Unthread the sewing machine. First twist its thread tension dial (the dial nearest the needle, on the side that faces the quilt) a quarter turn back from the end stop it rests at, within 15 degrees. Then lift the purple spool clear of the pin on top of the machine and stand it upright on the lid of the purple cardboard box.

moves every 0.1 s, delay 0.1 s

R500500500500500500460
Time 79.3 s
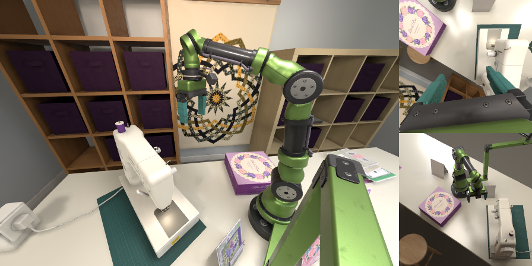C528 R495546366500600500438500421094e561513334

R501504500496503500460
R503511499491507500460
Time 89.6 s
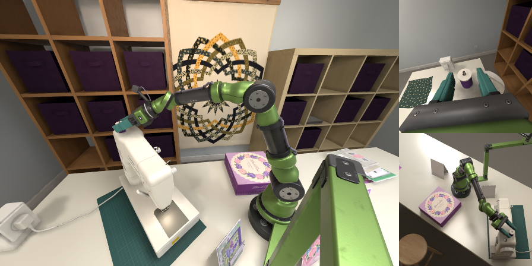C528 R419556370410542494493500600052e540520339

hold
hold
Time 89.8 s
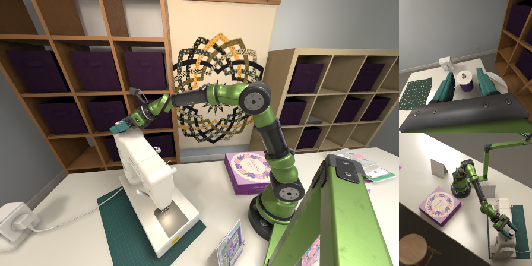C528 R417558370410542494493500600052e538521339

R500500501
R500500501500500500475
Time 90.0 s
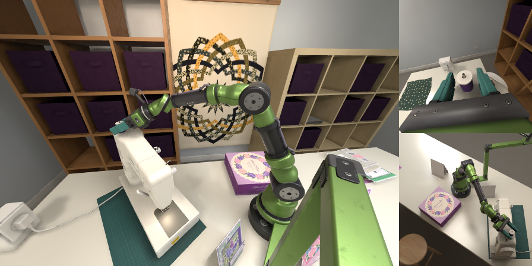C528 R417558370410542494493500600052e538521339

R500500500
hold
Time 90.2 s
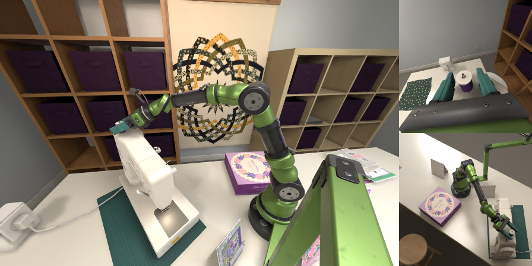C528 R417558370410542494493500600052e538521339

hold
hold
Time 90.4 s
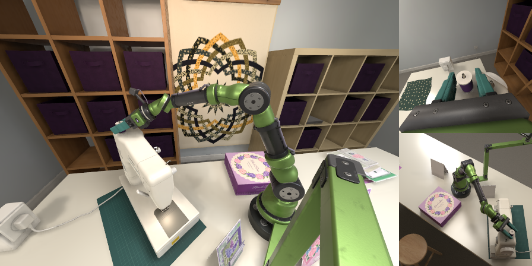C528 R417558370410542494493500600038e538521339

hold
R500499500
R500494500
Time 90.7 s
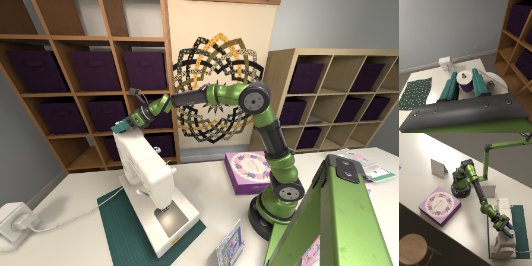C528 R417558370410542494493500600033e538521339

R500488500
R500479500
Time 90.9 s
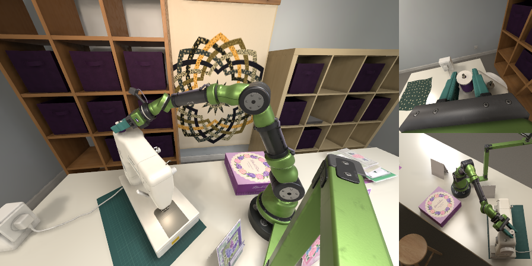C528 R417557370410542494493500600033e538521339

R500472500
R500470500
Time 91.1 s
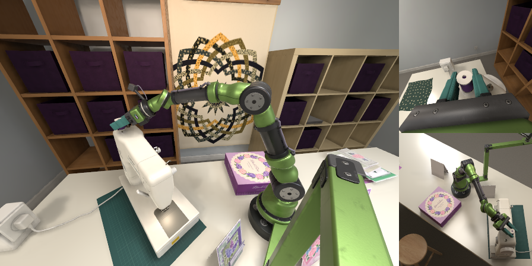C528 R417554370410542494493500600033e538521339

R501472500
R506479501
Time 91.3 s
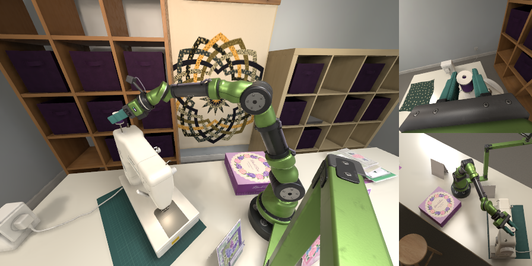C528 R417546370410542494493500600033e538520338

R513486502
R524493504500499500500
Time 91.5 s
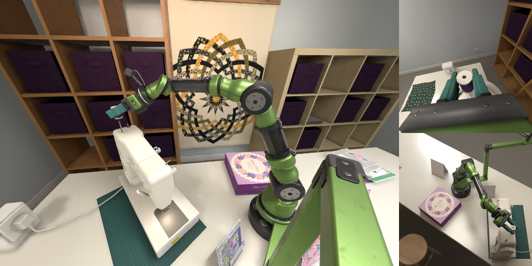C528 R418542370410542494493500600033e539520337

R535497506500498500500
R544501507500497500500
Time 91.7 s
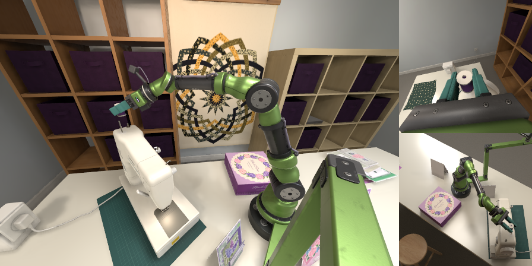C528 R421540371410542494493500600033e543518337

R551505509
R553508509500497499500
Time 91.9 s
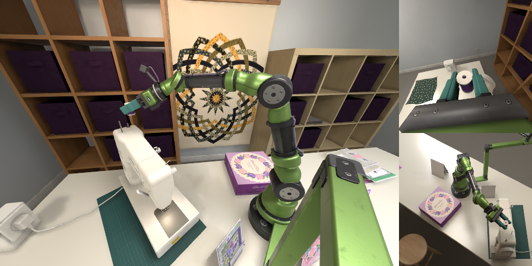C528 R432539372409542492491500600033e551515336

R554510508500497499500
R554512508500497499500
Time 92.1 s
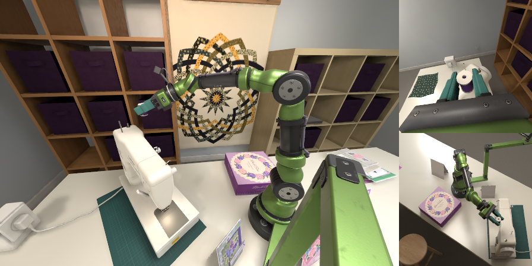C528 R444541374410542490489500599033e559513335

R553514509500497500500
R553516509500497500500
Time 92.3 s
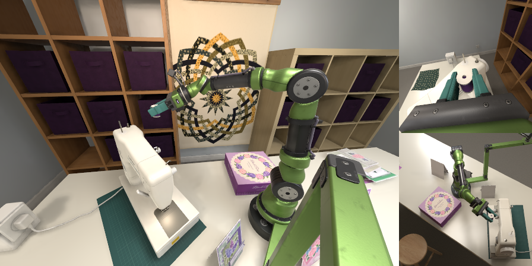C528 R456543376410542489488500599033e567512333

R553518509500497499500
R552520509500497499500
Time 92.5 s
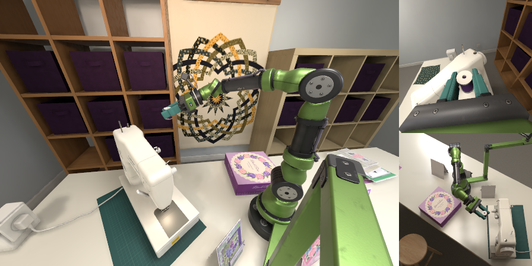C528 R467547378410541487486500599033e573512331

R551521508500496499500e519501496
R551522508500496499500
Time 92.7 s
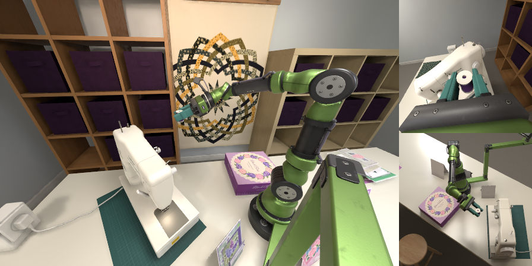C528 R478551379410542485484500599033e578512329

R550523508500497499500
R550525509500497499500
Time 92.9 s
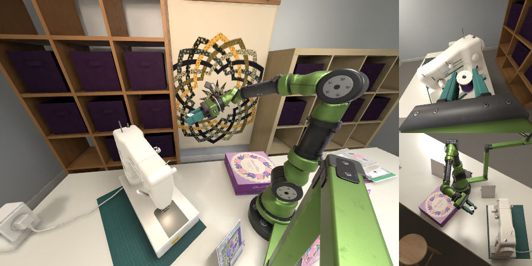C528 R489555381411542483481500598033e582512328

R549526509500497500500
R548527508500497500500
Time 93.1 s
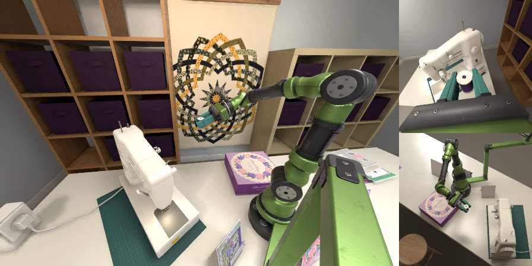C528 R497559382411542482480500598033e584513327

R548529508500497499500
R547531508500497499500
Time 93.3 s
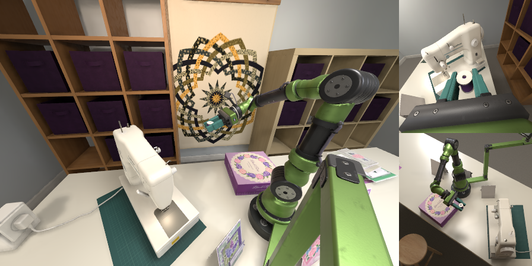C528 R510566384411541479477500597033e583513328

R547532508500497499500
R546533508500497499500
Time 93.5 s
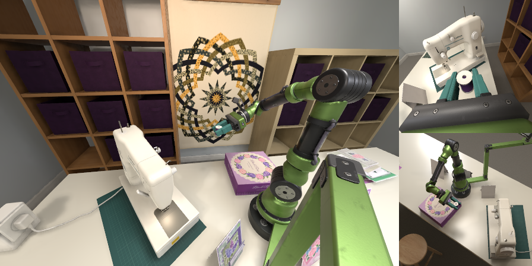C528 R518571385412542478476500597033e580512330

R545534508500497499500
R543536508500497499500
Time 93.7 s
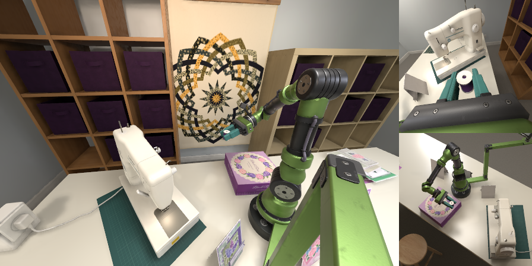C528 R528577387412542476474500597033e571512337

R541538508500497499500
R539539507500497499500
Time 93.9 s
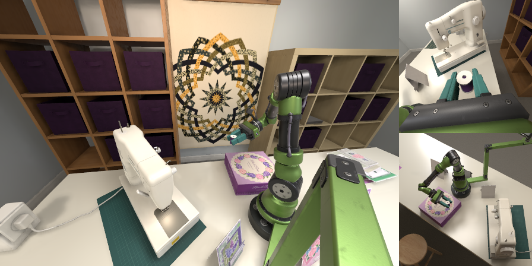C528 R537585388413542475472500596033e562515348

R535539505500497500500
R529537504500497500500
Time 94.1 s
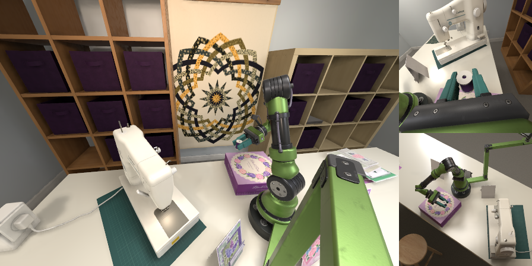C528 R546593390413542473470500595033e561520360

R523534504500498499500
R518530503
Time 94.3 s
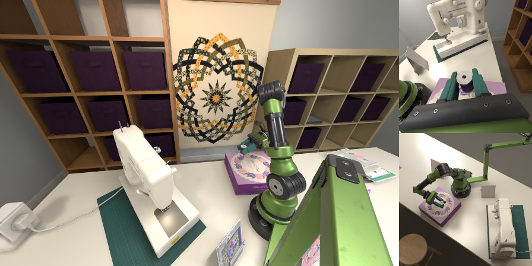C528 R555603391414541470467500595033e563525370

R513526502500499499500
R508520501
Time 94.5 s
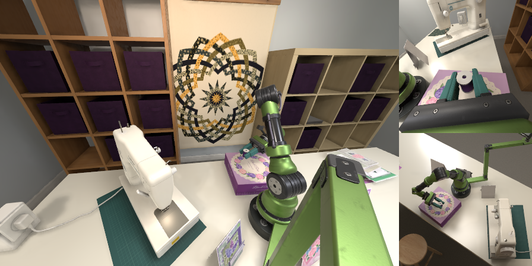C528 R559610392414542470467500594033e564530377

R505515501
R503509501
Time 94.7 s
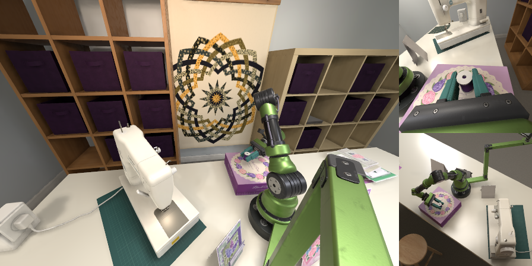C528 R561614392415542469466500594033e565533381

hold
hold
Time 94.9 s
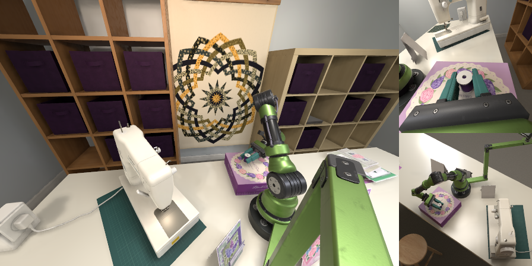C528 R561616392415542469466500594033e566534383

hold
R500501500
R500503500
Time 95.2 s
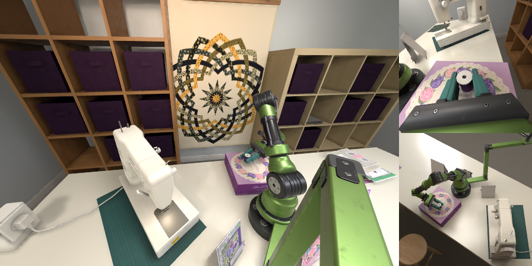C528 R561616392415542469466500594033e566534383

R500504500
R500505500
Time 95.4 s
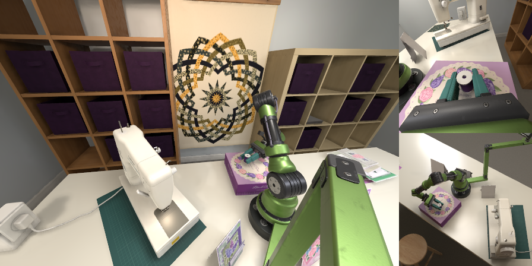C528 R561617392415542469466500594033e566535383

R500505500
R500505500
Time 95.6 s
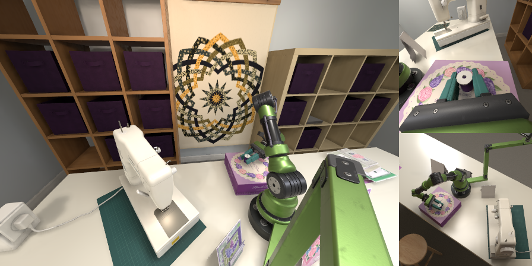C528 R561618392415542469466500594033e566536384

R500504500
R500500500
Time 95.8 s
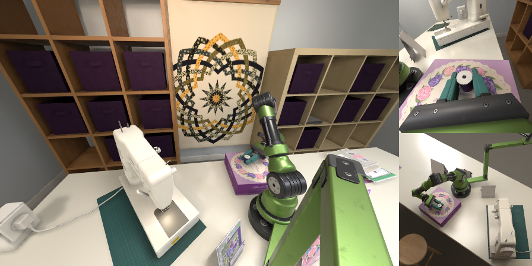C528 R561619392415542469466500594033e566536384

hold
hold
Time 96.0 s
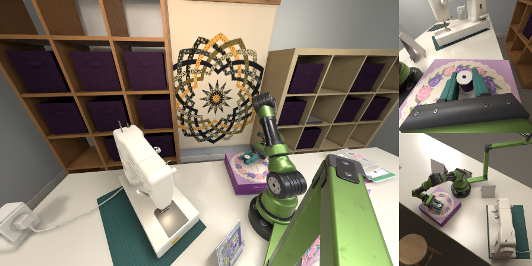C528 R561619392415542469466500594033e566536384

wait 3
R500500500500500500524
hold
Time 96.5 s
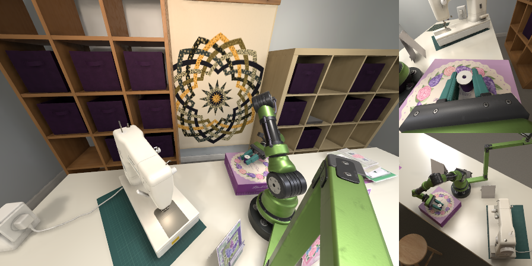C528 R561619392415542469466500594033e566536384

hold
hold
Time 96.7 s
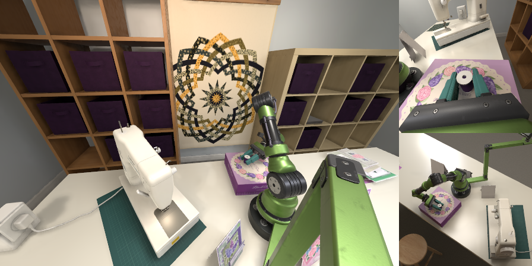C528 R561619392415542469466500594034e566536384

hold
R506493502
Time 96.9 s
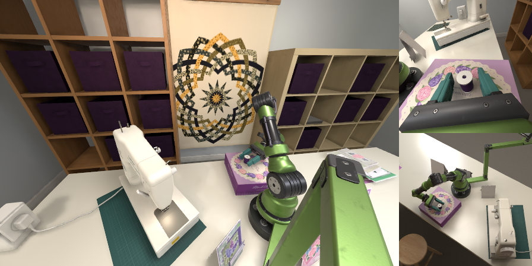C528 R561619392415542469466500594057e566536384

R513485505
R518477507
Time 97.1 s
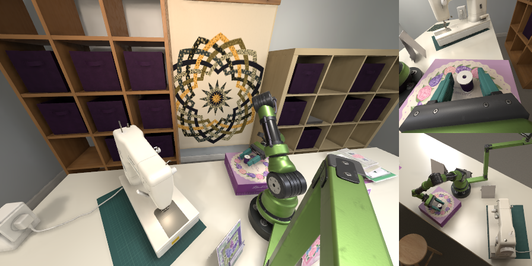C528 R562618392415542469466500594057e566536384

R520471507
R519470507
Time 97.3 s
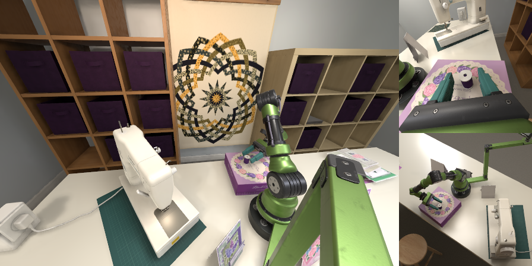C528 R566613394415542469466500594057e570533382

R517471506
R514474505
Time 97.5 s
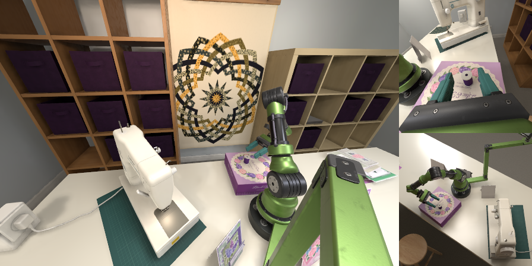C528 R569608395415543469466500594057e573530378

R511478504
R506486502
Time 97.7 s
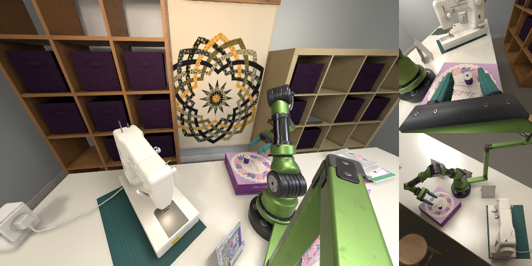C528 R574601396415543469466500594057e576528375

hold
hold
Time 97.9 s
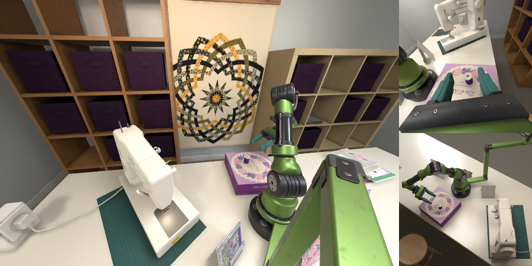C528 R575598397415543469466500594057e577526373

hold
hold
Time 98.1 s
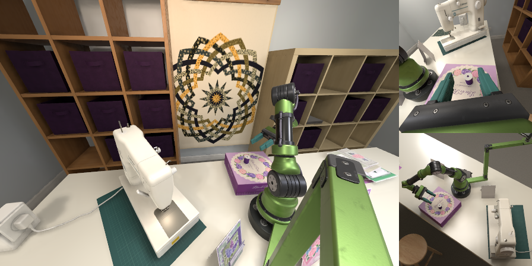C528 R575597397415543469466500594057e578526373

hold
hold
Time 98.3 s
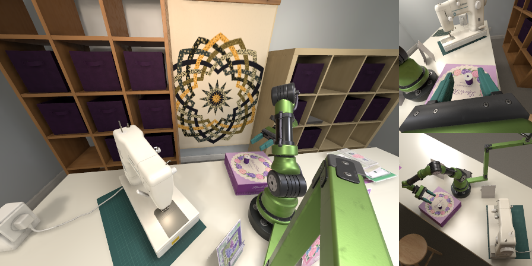C528 R575597397415542469466500594057e578526373

hold
hold
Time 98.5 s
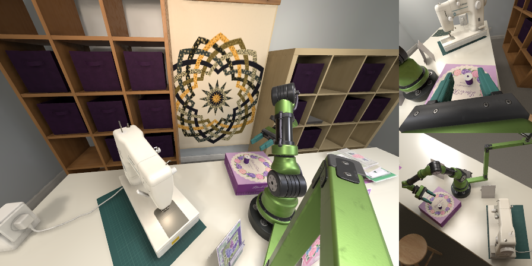C528 R575597397415542469466500594057e578526373

hold
hold
